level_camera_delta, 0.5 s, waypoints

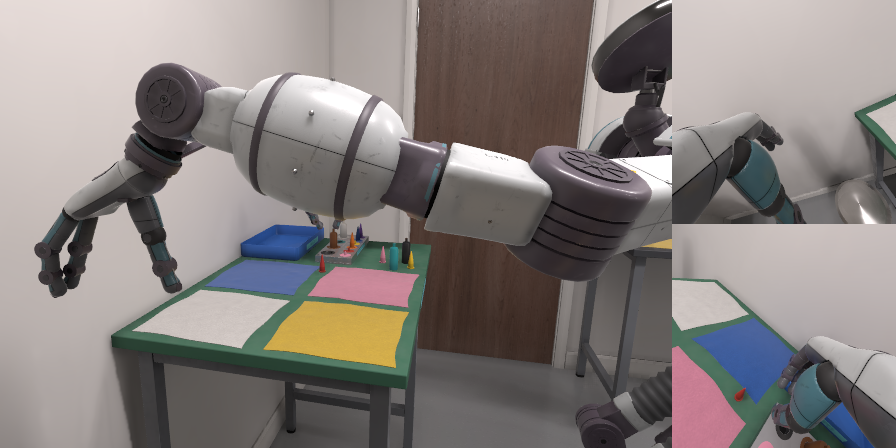R -24 279 1307, 1 100 -1, -100 1 1, 28, tips 22 34 154, 30 82 154, 6 82 155. L -288 197 559, 0 100 0, 100 0 -5, 119, tips 21 13 152, 30 -130 154, 6 -130 154. Base. Camera 413, 0 21 98, 100 0 0

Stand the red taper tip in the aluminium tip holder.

R488516440499487500499t500500500i500500500m500500500 L500500500 B500500500
